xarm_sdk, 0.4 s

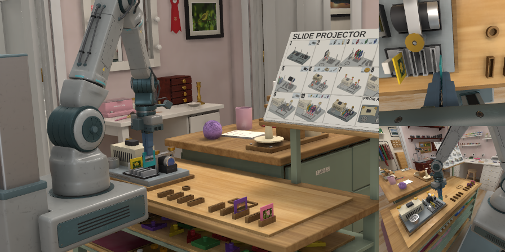R 446 144 127, 0 0 -100, -11 -99 0, 2. Base. Camera -792 -1128 505, 74 65 -17, 65 -75 -5
arm.set_servo_cartesian([445.9, 144.4, 127.4, 179.8, 0.1, -6.3])
arm.set_gripper_position(14)
base.move(0.0, 0.0, 0.0)

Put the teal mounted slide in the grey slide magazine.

arm.set_servo_cartesian([458.2, 200.4, 118.2, 180.0, 0.0, -6.3])
arm.set_gripper_position(0)
